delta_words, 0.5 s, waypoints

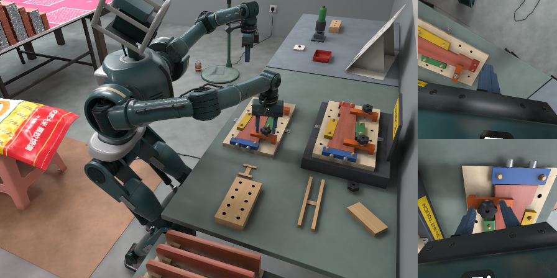R 192 755 1057, 0 100 0, -99 0 17, 50. L 146 613 1387, 0 100 0, 15 0 99, 0. Base. Camera 1605, -2 60 80, 100 3 0

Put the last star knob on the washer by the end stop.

R up 49 tipaway 0 open 1 L open 1 B500500500
